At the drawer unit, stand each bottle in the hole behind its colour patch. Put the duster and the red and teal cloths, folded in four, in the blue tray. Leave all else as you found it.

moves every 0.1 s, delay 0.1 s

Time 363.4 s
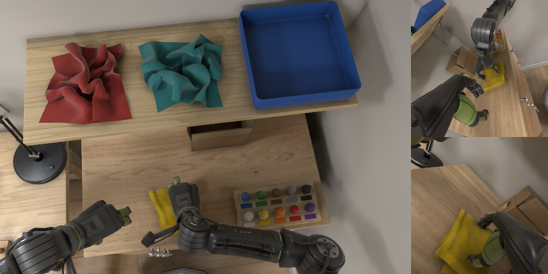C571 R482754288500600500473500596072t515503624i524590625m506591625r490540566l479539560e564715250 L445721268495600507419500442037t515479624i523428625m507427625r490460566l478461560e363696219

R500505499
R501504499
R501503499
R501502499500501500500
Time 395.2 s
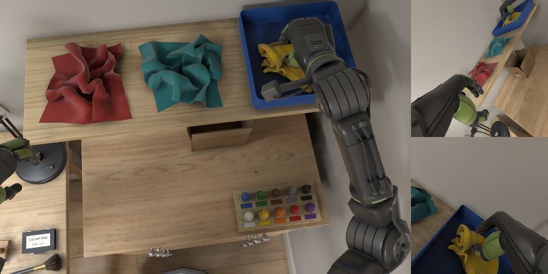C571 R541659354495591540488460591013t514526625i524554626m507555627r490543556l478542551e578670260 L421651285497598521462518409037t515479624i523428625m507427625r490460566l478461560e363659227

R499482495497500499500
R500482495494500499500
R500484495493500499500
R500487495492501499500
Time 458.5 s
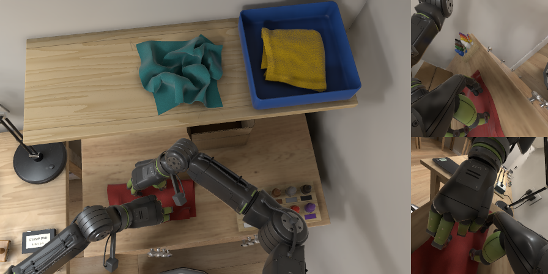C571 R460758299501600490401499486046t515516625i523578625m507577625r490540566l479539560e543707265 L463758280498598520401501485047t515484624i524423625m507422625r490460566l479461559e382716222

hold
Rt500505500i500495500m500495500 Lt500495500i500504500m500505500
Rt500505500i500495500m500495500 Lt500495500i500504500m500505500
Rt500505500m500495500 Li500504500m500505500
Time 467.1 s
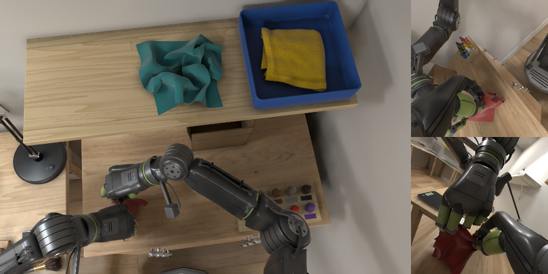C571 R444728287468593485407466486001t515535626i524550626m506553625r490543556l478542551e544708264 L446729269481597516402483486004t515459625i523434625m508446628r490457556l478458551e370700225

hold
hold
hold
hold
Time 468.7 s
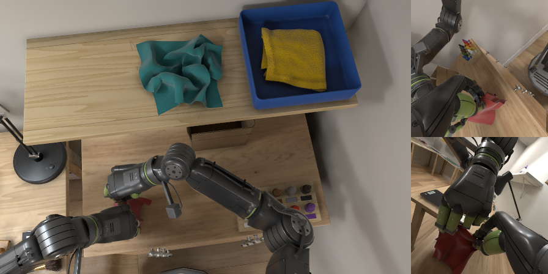C571 R447727287473595486405471486001t515535626i524550626m506553625r490543556l478542551e546707264 L450728269487598518402489485004t515459625i523434625m508446628r490457556l478458551e370701225

R520495498501500490500 L519495497503500488500
R522496499501500489500 L521496498503500487500
R522497499502500489500 L522498499503500486500
R523498500502500489500 L522499499503500486500
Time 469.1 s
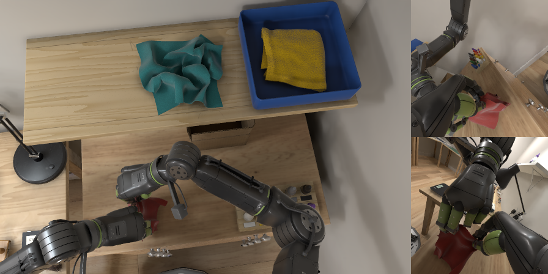C571 R457726287487598488402486486001t515535626i524550626m506553625r490543556l478542551e550701266 L459727269504597522401508485004t515459625i523434625m508446628r490457556l478458551e371706222

R523499500501500488500 L522500500503499486500
R523499500501500488500 L522501500503499486500
R522500500502500488500 L521501500504500486500
R521500500502499489500 L520501500504500486500
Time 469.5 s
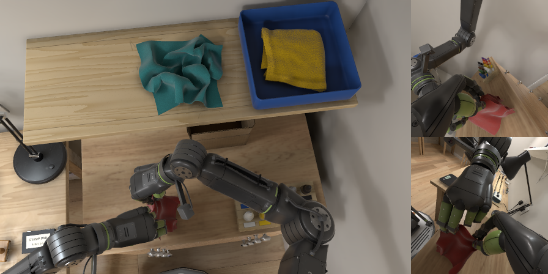C571 R467726287504599490401503486001t515535626i524550626m506553625r490543556l478542551e554696267 L469727269524593526405529485004t515459625i523434625m508446628r490457556l478458551e374713218

R520500500501499490500 L519501500503500487500
R516499500501500491500 L516500500502500490500
R513499500501500493500 L513500499502499492500
R509499500501500495500 L509500499502499494500
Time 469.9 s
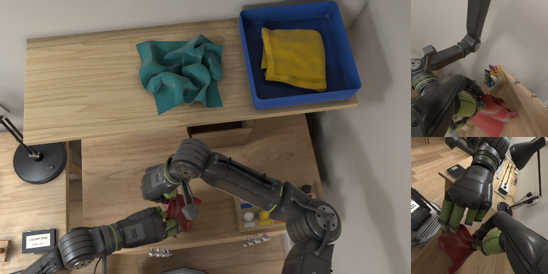C571 R476727288518598492403517485001t515535626i524550625m506553625r490543556l478542551e556693268 L478727270540587529412545486004t515459625i523434625m508446628r490457556l478458551e378720215

R505499499 L505500499501500496500
R502499499500500499500 L502499499
hold
hold
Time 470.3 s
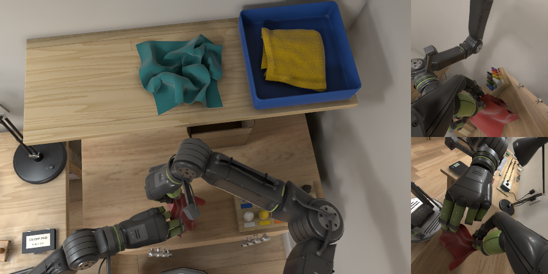C571 R478727288522597492403521485001t515535626i524550625m506553625r490543556l478542551e557692268 L480727270544584531414550487004t515459625i523434625m508446628r490457556l478458551e380722213

hold
hold
hold
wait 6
R498500499 L498500498
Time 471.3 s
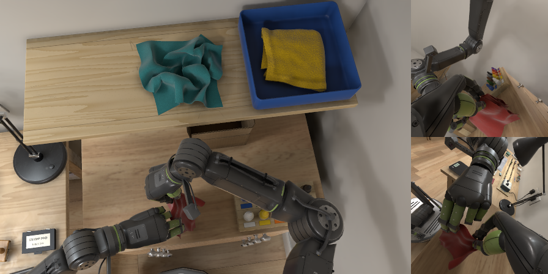C571 R478727288522597492403520485001t515535626i524550626m506553625r490543556l478542551e557692268 L480727270544584531414550487004t515459625i523434625m508446628r490457556l478458551e380722213

R495502499 L496502498
R492503498 L492503498
R490504498 L489505499
R487506498 L486507498
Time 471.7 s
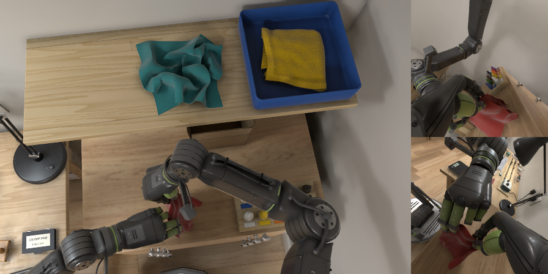C571 R476728288522597492403521485001t515535626i524550626m506553625r490543556l478542551e555692268 L478729270544584531414550487004t515459625i523434625m508446628r490457556l478458551e378722212

R484508498 L484508498
R482508499 L482507499
R481507499 L482507499
R481507499 L481508499
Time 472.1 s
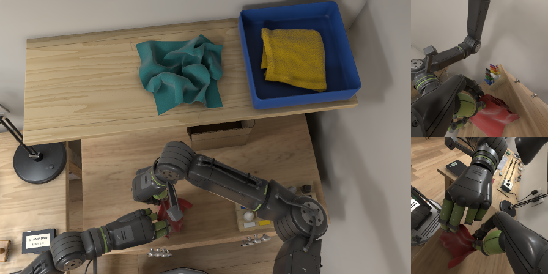C571 R469732288522597492403521485001t515535626i524550626m506553625r490543556l478542551e550694270 L470732270544584531414550487004t515459625i523434625m508446628r490457556l478458551e373721207

R482507500 L481507499
R481507500 L481507500
R482507500 L482508500
R482507500e483500503 L482508500
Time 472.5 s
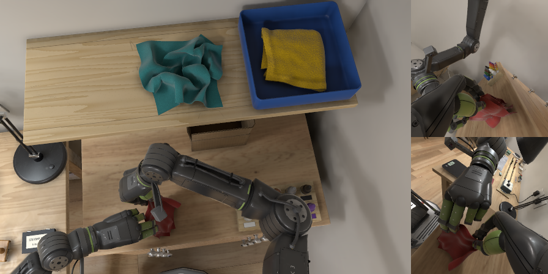C571 R460735288522597492403521485001t515535626i524550626m506553625r490543556l478542551e542696271 L462736270544584531414550486004t515459625i523434625m508446628r490457556l478458551e368719202

R483508501 L482508501
R483508501 L482509501
R483509501 L483509501
R483510502 L484510502
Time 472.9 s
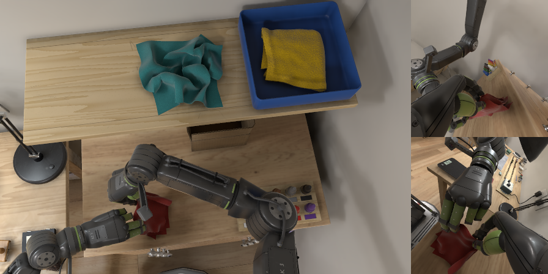C571 R452739289522597492403521485001t515535626i524550626m506553625r490543556l478542551e535696272 L454740270544584530414550487004t515459625i523434625m508446628r490457556l478458551e365718198

R484510502 L484511502
R485511501 L485512501
R486512501 L486512501
R488513501 L488513501
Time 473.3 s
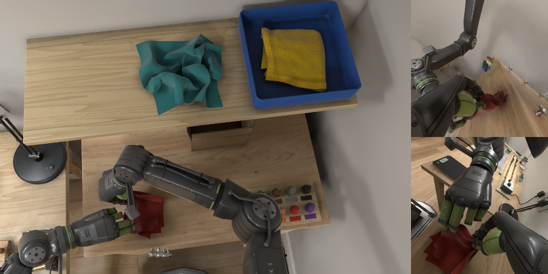C571 R445745290522597492403521485001t515535626i524550626m506553625r490543556l478542551e527698271 L447745271545584530415550487004t515459625i523434625m508446628r490457556l478458551e364719194

R490512501 L489512501
R492510501 L492510500500500501500
R494508500 L493508500
R496505500 L496505500
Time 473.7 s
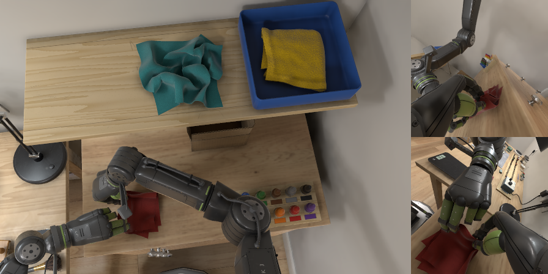C571 R440750290522597492403521485001t515535626i524550626m506553625r490543556l478542551e522700270 L442750272544584531414550487004t515459625i523434625m508446628r490457556l478458551e364720192

R498503500 L498503500
hold
L501500499
hold
L501499499
hold
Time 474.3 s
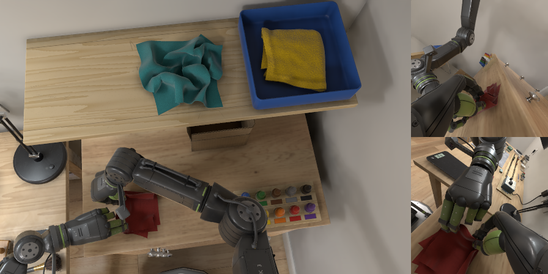C571 R439751290522597492403521485001t515535626i524550626m506553625r490543556l478542551e520700270 L441752272544584531414550487004t515459625i523434625m508446628r490457556l478458551e365720191

hold
hold
hold
R502499500 L502499499
hold
R502498500
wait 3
R501499499
R500500499t501508497i500501500m500502500r500499502l500499501 L500499499t500497498i500499500m499503497r500501502l500501501
R498500499t500496499i500512502m500512501r500498506l501498506 L498499499t500510499i501496500m499491498r500502505l501501502
